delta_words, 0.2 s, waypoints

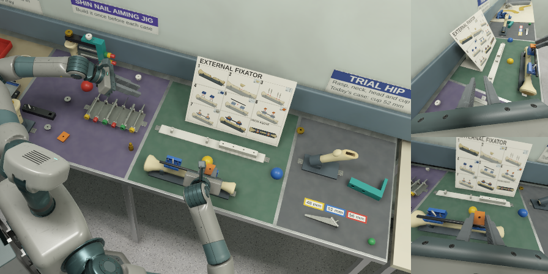R 101 1485 842, 21 65 73, 96 0 -27, 32. L -191 1402 1145, 75 64 14, 19 0 -98, 25. Base. Camera 1635, 5 83 55, 100 -6 0

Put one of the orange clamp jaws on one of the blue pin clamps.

R left 1 down 12 near 1 close 32 L right 0 B500500500
